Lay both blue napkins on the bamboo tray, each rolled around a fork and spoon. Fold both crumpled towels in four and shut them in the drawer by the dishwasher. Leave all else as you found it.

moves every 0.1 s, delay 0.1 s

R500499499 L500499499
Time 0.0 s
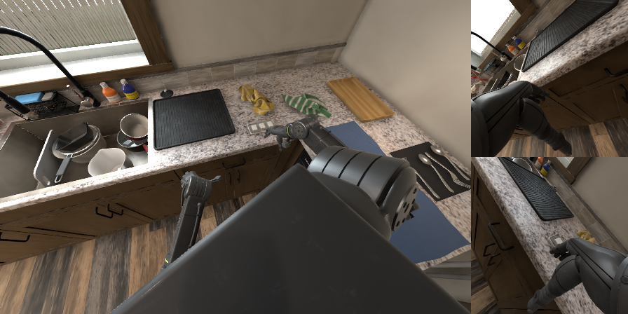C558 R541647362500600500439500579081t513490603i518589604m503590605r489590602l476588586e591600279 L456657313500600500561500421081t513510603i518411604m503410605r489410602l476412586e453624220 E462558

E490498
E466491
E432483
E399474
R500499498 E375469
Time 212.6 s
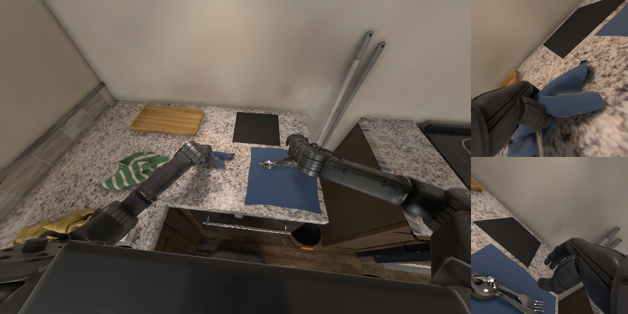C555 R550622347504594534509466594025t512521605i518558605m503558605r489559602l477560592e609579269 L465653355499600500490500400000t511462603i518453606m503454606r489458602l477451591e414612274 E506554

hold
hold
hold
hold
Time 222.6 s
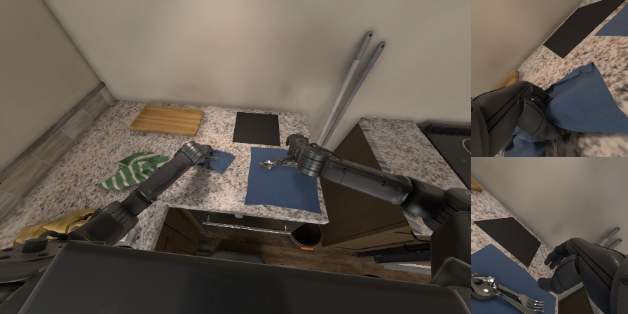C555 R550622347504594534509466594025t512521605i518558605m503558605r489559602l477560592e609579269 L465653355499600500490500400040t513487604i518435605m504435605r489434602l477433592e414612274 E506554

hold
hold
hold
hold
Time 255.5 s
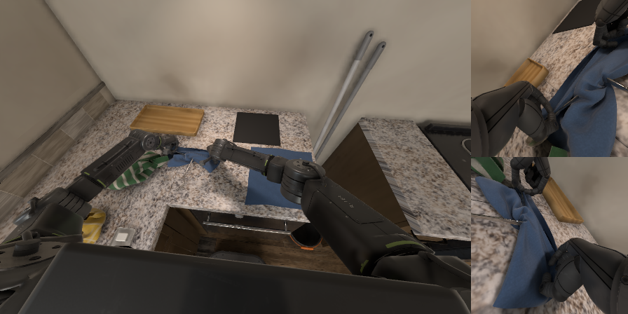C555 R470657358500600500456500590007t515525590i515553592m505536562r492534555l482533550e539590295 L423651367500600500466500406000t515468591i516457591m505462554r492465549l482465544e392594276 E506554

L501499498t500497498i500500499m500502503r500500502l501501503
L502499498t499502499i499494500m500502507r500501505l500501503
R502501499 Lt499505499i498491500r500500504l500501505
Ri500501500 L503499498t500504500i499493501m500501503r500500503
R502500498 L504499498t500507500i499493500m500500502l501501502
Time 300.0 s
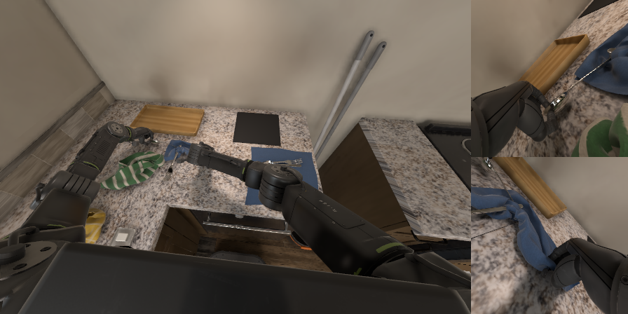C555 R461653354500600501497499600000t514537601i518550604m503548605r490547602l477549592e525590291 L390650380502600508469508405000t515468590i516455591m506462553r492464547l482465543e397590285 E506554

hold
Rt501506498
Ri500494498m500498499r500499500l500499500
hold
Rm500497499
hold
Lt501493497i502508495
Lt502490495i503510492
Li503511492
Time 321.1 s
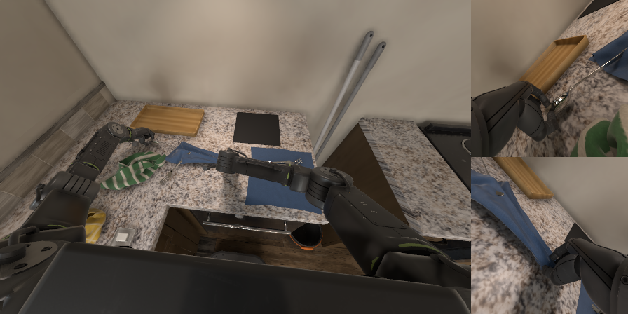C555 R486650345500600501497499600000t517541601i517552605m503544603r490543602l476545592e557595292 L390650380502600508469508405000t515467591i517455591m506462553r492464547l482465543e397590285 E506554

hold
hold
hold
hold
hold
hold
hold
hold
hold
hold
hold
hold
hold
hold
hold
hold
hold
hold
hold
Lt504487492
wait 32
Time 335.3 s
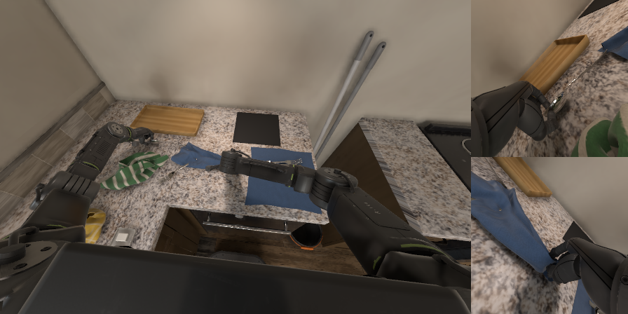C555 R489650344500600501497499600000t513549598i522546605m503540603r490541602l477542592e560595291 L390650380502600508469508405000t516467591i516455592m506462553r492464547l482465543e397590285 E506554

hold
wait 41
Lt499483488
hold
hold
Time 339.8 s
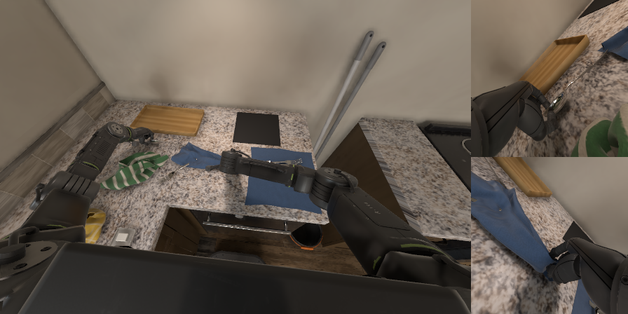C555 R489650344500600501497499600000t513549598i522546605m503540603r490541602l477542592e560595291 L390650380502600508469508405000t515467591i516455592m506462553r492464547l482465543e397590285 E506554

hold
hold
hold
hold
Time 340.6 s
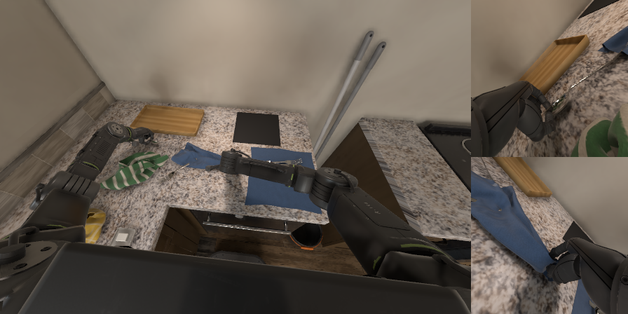C555 R489650344500600501497499600000t513549598i522546605m503540603r490541602l477542592e560595291 L390650380502600508469508405000t511466590i516456592m506462553r492464547l482465543e397590285 E506554

Lt505484489
hold
hold
hold
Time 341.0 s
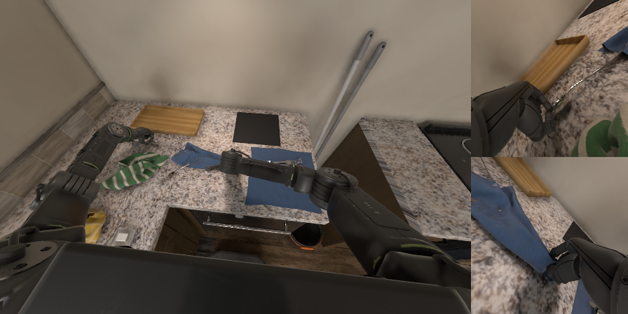C555 R489650344500600501497499600000t513549598i522546605m503540603r490541602l477542592e560595291 L390650380502600508469508405000t511466590i516456591m506462553r492464547l482465543e397590285 E506554

hold
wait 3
Lt506483488
hold
hold
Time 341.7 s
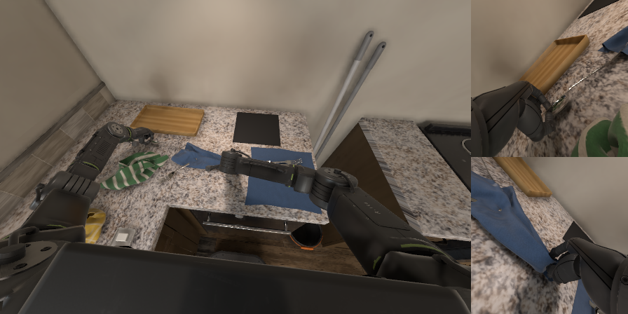C555 R489650344500600501497499600000t513549598i522546605m503540603r490541602l477542592e560595291 L390650380502600508469508405000t511466591i516456591m506462553r492464547l482465543e397590285 E506554

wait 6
Lt507483488i503516487
hold
hold
hold
hold
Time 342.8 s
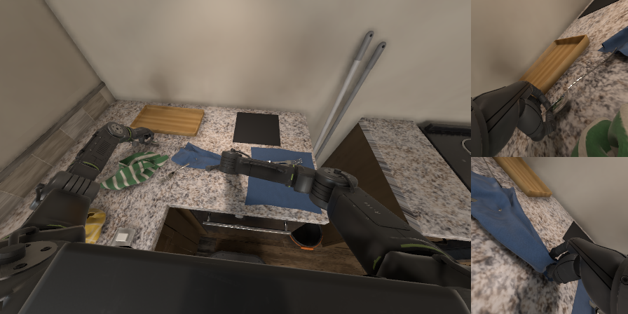C555 R489650344500600501497499600000t513549598i522546605m503540603r490541602l477542592e560595291 L390650380502600508469508405000t512467591i516456591m506462553r492464547l482465543e397590285 E506554

hold
hold
Lt507482487i503515488
hold
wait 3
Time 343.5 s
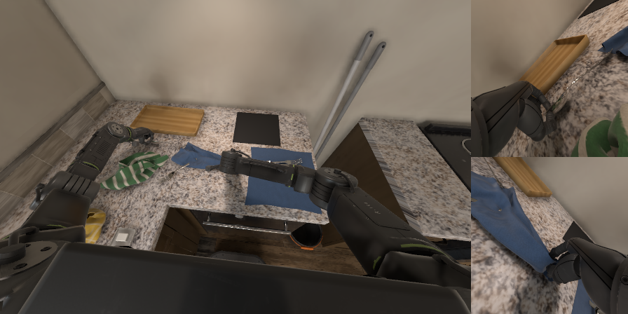C555 R489650344500600501497499600000t513549598i522546605m503540603r490541602l477542592e560595291 L390650380502600508469508405000t513467591i516456591m506462553r492464547l482465543e397590285 E506554

hold
hold
hold
hold
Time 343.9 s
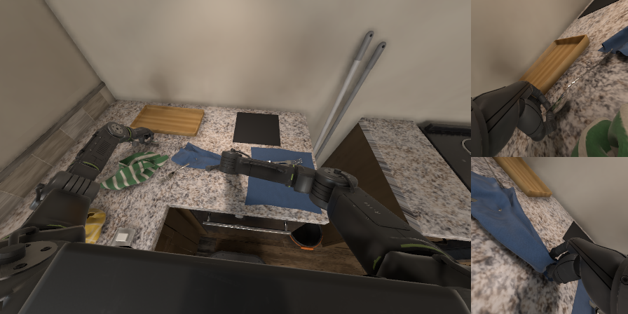C555 R489650344500600501497499600000t513549598i522546605m503540603r490541602l477542592e560595291 L390650380502600508469508405000t513467591i516456591m506462553r492464547l482465543e397590285 E506554

hold
hold
hold
hold
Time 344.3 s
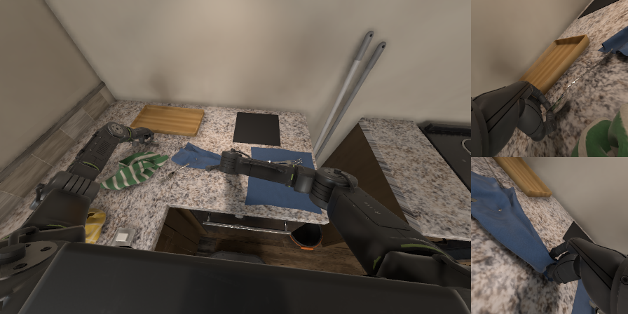C555 R489650344500600501497499600000t513549598i522546605m503540603r490541602l477542592e560595291 L390650380502600508469508405000t513467591i516456591m506462553r492464547l482465543e397590285 E506554

hold
hold
hold
hold
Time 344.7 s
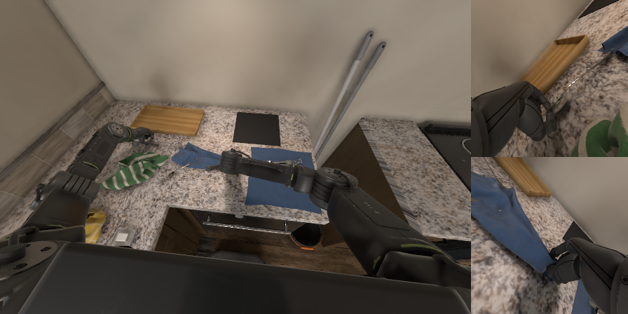C555 R489650344500600501497499600000t513549598i522546605m503540603r490541602l477542592e560595291 L390650380502600508469508405000t513467591i516456591m506462553r492464547l482465543e397590285 E506554

Lt507481486i503515489
hold
hold
hold
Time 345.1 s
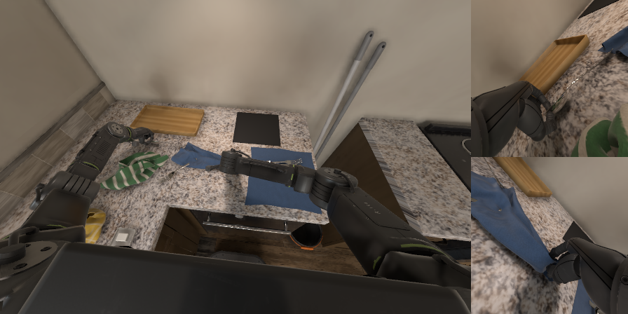C555 R489650344500600501497499600000t513549598i522546605m503540603r490541602l477542592e560595291 L390650380502600508469508405000t513467591i516456591m506462553r492464547l482465543e397590285 E506554

hold
hold
hold
hold
hold
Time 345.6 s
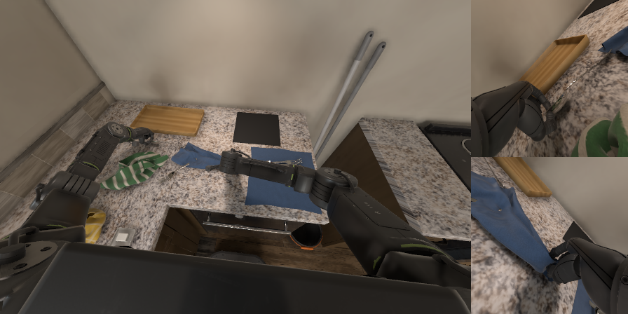C555 R489650344500600501497499600000t513549598i522546605m503540603r490541602l477542592e560595291 L390650380502600508469508405000t513467591i516456591m506462553r492464547l482465543e397590285 E506554

hold
hold
hold
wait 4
Lt508481486i503514490
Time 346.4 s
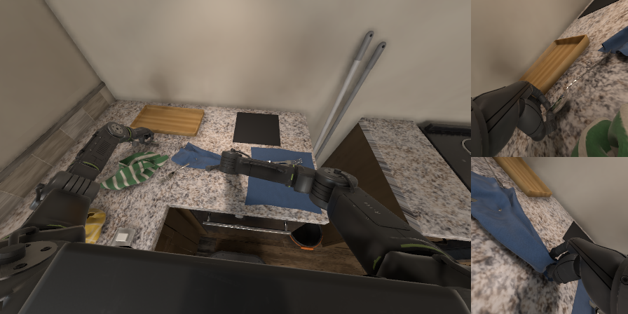C555 R489650344500600501497499600000t513549598i522546605m503540603r490541602l477542592e560595291 L390650380502600508469508405000t513467591i516456591m506462553r492464547l482465543e397590285 E506554

hold
hold
hold
hold
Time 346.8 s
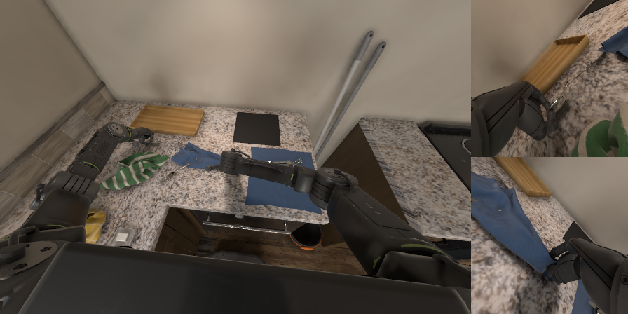C555 R489650344500600501497499600000t513549598i522546605m503540603r490541602l477542592e560595291 L390650380502600508469508405000t516467591i516456591m506462553r492464547l482465543e397590285 E506554

Lt504483488i503512492l500500499
Lt503488492i502508496m500500499
Lt502491494i501506497
hold
hold
Lt501491494
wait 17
Lt500491494
hold
hold
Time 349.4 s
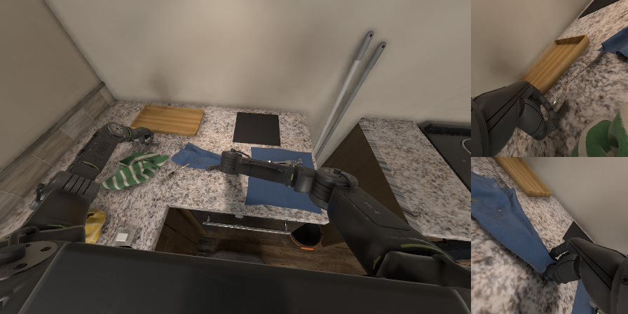C555 R489650344500600501497499600000t513549598i522546605m503540603r490541602l477542592e560595291 L390650380502600508469508405000t517467591i516456591m506462552r492464547l481465542e397590285 E506554

hold
hold
Lt500490494i502507496
Lt500490493i502508495
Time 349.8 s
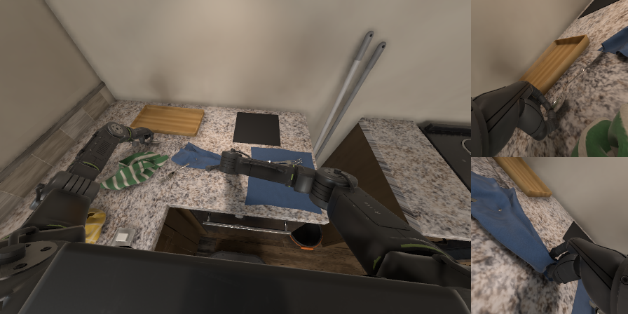C555 R489650344500600501497499600000t513549598i522546605m503540603r490541602l477542592e560595291 L390650380502600508469508405000t517467591i516456591m506462552r492464547l481465542e397590285 E506554

hold
Lt501489493i499509494
hold
Lt502488492
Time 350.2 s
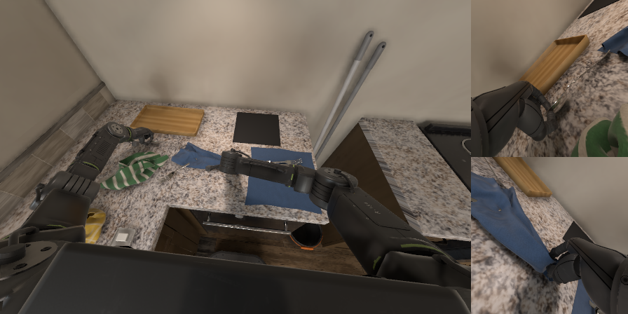C555 R489650344500600501497499600000t513549598i522546605m503540603r490541602l477542592e560595291 L390650380502600508469508405000t515467591i516456592m506462552r492464547l481465542e397590285 E506554

hold
Li502510494
hold
L501497498502500499500t502487491i502510493
L500495499505500498500i502511493
L498492499509499497500
L495490500513499496500t502486490i502511492
L494491500516499495500i502512492
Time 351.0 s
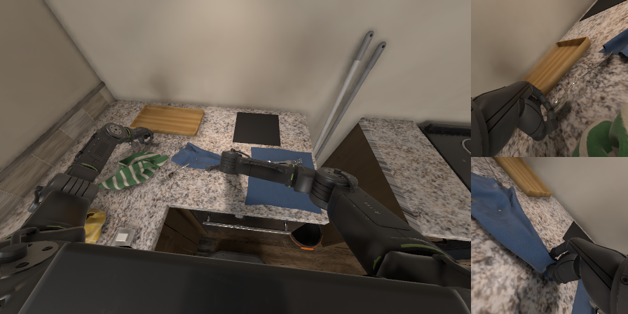C555 R489650344500600501497499600000t513549598i522546605m503540603r490541602l477542592e560595291 L389649380504599512469513406000t515467591i516456591m506462552r492464546l481465542e396591283 E506554

L493493501518499494500
L493497502519499494500t503484489i503513491
R502500499 L492500502519500494500t503483488i503514490
L492503501518500494500t503482487i503515489
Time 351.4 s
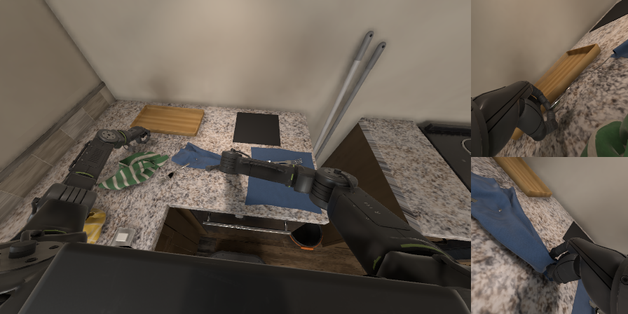C555 R489650344500600501497499600000t513549598i522546605m503540603r490541602l477542592e560595292 L387647382510595531472532410000t515467591i516456591m506462552r492464546l481465542e396594279 E506554

L493505501517500495500
L494505501514499496500
L496505500511500497500
L499503499508500498500
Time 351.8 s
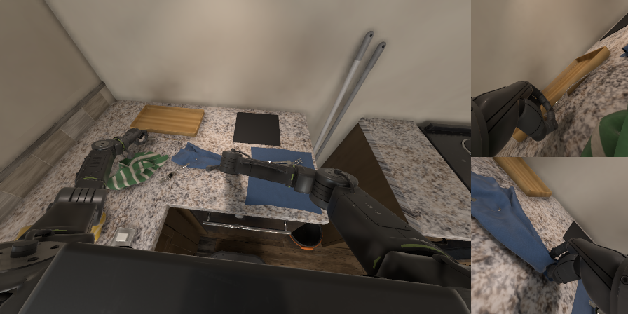C555 R489650344500600501497499600000t513549598i522546605m503540603r490541602l477542592e560595291 L384648383515586548474551418000t515467591i516456591m506462552r492464546l481465542e401598281 E506554

L501501499
hold
hold
hold
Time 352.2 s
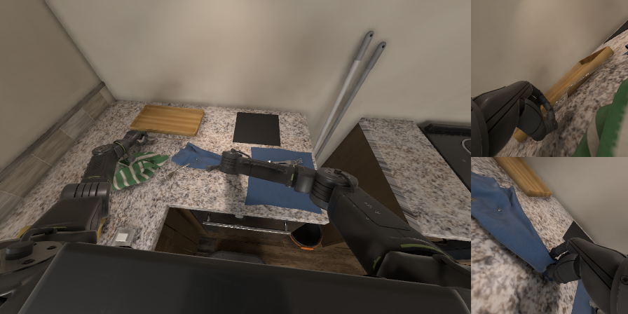C555 R489650344500600501497499600000t513549598i522546605m503540603r490541602l477542592e560595291 L384650384517582554475557422000t515467591i516456591m506462552r492464546l481465542e403598284 E506554

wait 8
L501499498
L501500498
L501502498
L502504498
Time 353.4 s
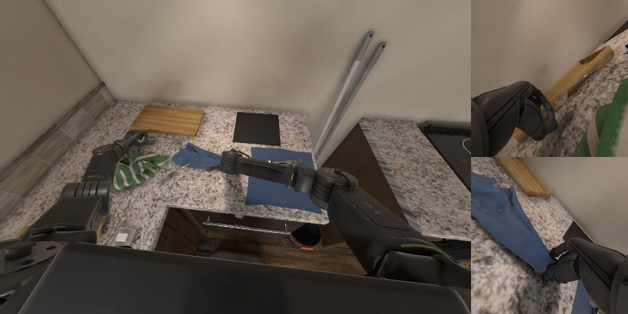C555 R489650344500600501497499600000t513549598i522546605m503540603r490541602l477542592e560595291 L383650384517582554475557421000t515467591i516456591m506462552r492464546l481465542e404597285 E506554

L502504498
L502505498
L502503498e503490512
L502502497e502491510
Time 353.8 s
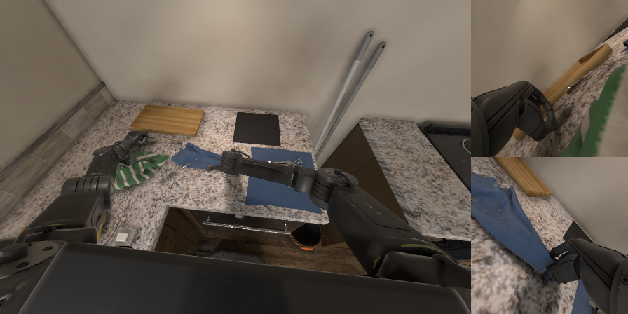C555 R489650344500600501497499600000t513549598i522546605m503540603r490541602l477542592e560595291 L383652384517582554475557422000t515467591i516456591m506462552r492464546l481465542e405595288 E506554

L502500497e501495506
Le501495505
hold
hold
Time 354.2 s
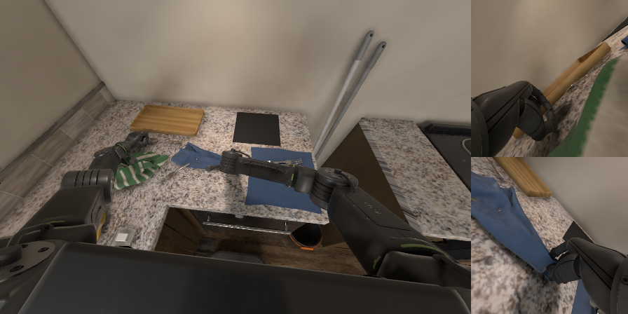C555 R489650344500600501497499600000t513549598i522546605m503540603r490541602l477542592e560595291 L383653383517582554475557421000t515467591i516456591m506462552r492464546l481465542e405592291 E506554

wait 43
Li503514490
Lt501491495i501507496
Lt500501500i500501500
Li500499500
